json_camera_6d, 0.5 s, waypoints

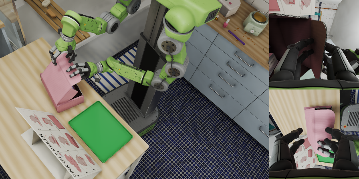R -375 -154 1294, -39 60 70, 77 -21 60, 61, tips 18 -39 147, 18 39 147, -18 39 147, -18 -39 147. L -336 -80 1316, -79 25 -56, 33 -59 -74, 0, tips 18 8 146, 18 -7 146, -18 -7 146, -18 7 147. Base. Camera 2157, 15 -52 -84
{"right": {"position": [-0.375, -0.154, 1.294], "rotation": [-0.510, -0.774, 0.376, 0.768, -0.214, 0.603], "gripper": 0.061, "thumb": [0.018, -0.039, 0.147], "index": [0.018, 0.039, 0.147], "middle": [-0.018, 0.039, 0.147], "ring": [-0.018, -0.039, 0.147]}, "left": {"position": [-0.336, -0.080, 1.316], "rotation": [0.513, 0.769, -0.381, 0.332, -0.587, -0.738], "gripper": 0.000, "thumb": [0.018, 0.008, 0.146], "index": [0.018, -0.007, 0.146], "middle": [-0.018, -0.007, 0.146], "ring": [-0.018, 0.007, 0.147]}, "base": [0.000, 0.000, 0.000]}

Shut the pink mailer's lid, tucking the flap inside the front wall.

{"right": {"position": [-0.383, -0.132, 1.330], "rotation": [-0.520, -0.770, 0.370, 0.804, -0.294, 0.518], "gripper": 0.061, "thumb": [0.018, -0.039, 0.147], "index": [0.018, 0.038, 0.146], "middle": [-0.018, 0.038, 0.147], "ring": [-0.018, -0.039, 0.147]}, "left": {"position": [-0.336, -0.077, 1.322], "rotation": [0.520, 0.769, -0.373, 0.339, -0.586, -0.736], "gripper": 0.000, "thumb": [0.018, -0.006, 0.139], "index": [0.018, 0.006, 0.140], "middle": [-0.018, 0.009, 0.138], "ring": [-0.018, -0.016, 0.133]}, "base": [0.000, 0.000, 0.000]}
